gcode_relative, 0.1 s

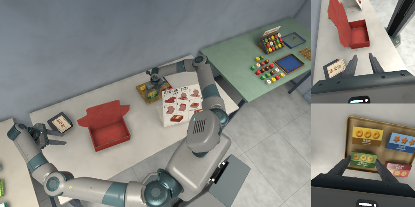R 602 -454 30, 0 0 -100, -31 -95 0, 97. L 704 283 225, -28 -55 -79, -89 46 0, 46. Base. Camera 68 442 1438, 27 -50 -83, -77 -62 12

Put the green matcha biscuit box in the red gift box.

T1 G91 G1 X1.1 Y-0.7 Z19.0 A0.0 B0.0 C0.0 S96.2
